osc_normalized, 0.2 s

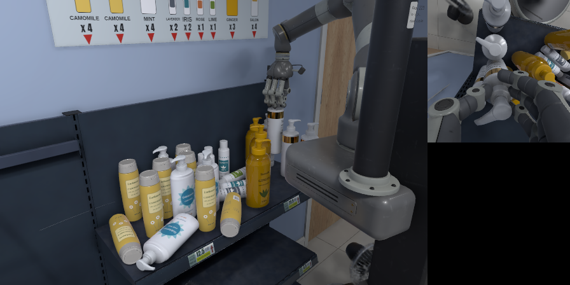R 684 -201 325, -2 6 -100, -39 92 6, 24, tips 0 -22 175, 30 6 173, 0 26 179, -30 19 178. Base. Camera -368 568 601, 86 -38 -33, -41 -91 -3

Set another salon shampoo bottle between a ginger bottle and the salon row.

[0.002, -0.004, -0.147, -0.003, 0.009, -0.011, 0.87, 0.000, 0.000, 0.000, 0.000, 0.000, 0.000, 0.000, 0.000, 0.000, 0.000, 0.000, 0.000, 0.000, 0.000, 0.000]
